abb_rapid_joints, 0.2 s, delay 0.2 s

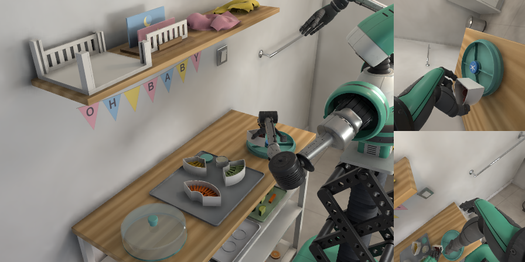R joints 29 108 15 118 -66 74 -76, 403 -269 494, 33 73 -60, 66 -63 -41, 96, tips 15 -12 123, 21 106 124, 4 106 125, -13 107 122, -28 104 102. L joints 39 60 -52 127 64 -43 -53, 435 88 112, 61 -7 -79, 11 99 0, 42, tips 16 -9 124, 15 -87 126, 6 -45 63, -10 -42 56, -22 -41 51. Torso joints 315. Base. Camera -252 1417 1007, 53 -68 -51, -80 -59 -4
T_ROB_R: MoveAbsJ [28.8,107.5,15.1,118.4,-66.0,73.9,-75.8], vmax, fine, tool0;
T_ROB_R: g_MoveTo 96.0;
T_ROB_R: Set_thumb [15.0,-12.1,123.1];
T_ROB_R: Set_index [21.1,105.6,124.2];
T_ROB_R: Set_middle [4.0,106.3,125.3];
T_ROB_R: Set_ring [-12.5,106.7,121.6];
T_ROB_R: Set_little [-28.1,104.4,102.2];
T_ROB_L: MoveAbsJ [38.6,60.4,-52.1,126.8,63.9,-43.3,-52.7], vmax, fine, tool0;
T_ROB_L: g_MoveTo 42.1;
T_ROB_L: Set_thumb [15.7,-8.6,124.3];
T_ROB_L: Set_index [15.1,-86.8,125.5];
T_ROB_L: Set_middle [6.1,-44.7,63.1];
T_ROB_L: Set_ring [-10.3,-41.8,56.0];
T_ROB_L: Set_little [-21.7,-41.4,51.1];
Set_torso [315.3];
Set_base [0.0,0.0,0.0];

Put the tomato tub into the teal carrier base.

T_ROB_R: Set_thumb [14.9,-12.0,123.1];
T_ROB_L: MoveAbsJ [36.7,56.3,-55.3,124.8,60.8,-41.4,-55.4], vmax, fine, tool0;
T_ROB_L: g_MoveTo 26.7;
T_ROB_L: Set_thumb [16.3,-26.9,122.4];
T_ROB_L: Set_index [16.2,-69.1,124.4];
T_ROB_L: Set_middle [6.1,-44.8,63.1];
T_ROB_L: Set_ring [-10.1,-41.7,56.4];
T_ROB_L: Set_little [-21.3,-41.3,51.1];
Set_base [0.2,0.0,0.0];
